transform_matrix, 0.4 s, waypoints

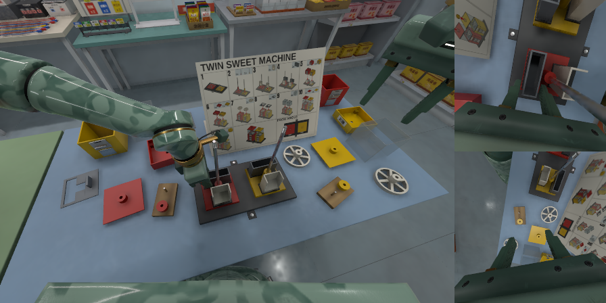R 421 -293 301, -1 1 -100, 72 69 0, 60. L 400 61 63, 5 -19 -98, -97 -25 -1, 37. Base. Head 0 54. Camera 176 0 497, 59 0 -81, 0 -100 0
right matrix: -0.693 0.721 -0.015 0.421 0.721 0.693 0.010 -0.293 0.017 -0.004 -1.000 0.301; gripper: 0.060
left matrix: 0.240 -0.969 0.054 0.400 -0.951 -0.246 -0.190 0.061 0.197 -0.006 -0.980 0.063; gripper: 0.037
base: 0.000 0.000 0.000
head: 0.001 0.941

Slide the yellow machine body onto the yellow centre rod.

right matrix: -0.693 0.721 -0.014 0.420 0.721 0.693 0.010 -0.293 0.017 -0.004 -1.000 0.302
left matrix: 0.450 -0.886 0.111 0.420 -0.865 -0.463 -0.195 0.120 0.224 -0.009 -0.975 0.115; gripper: 0.033
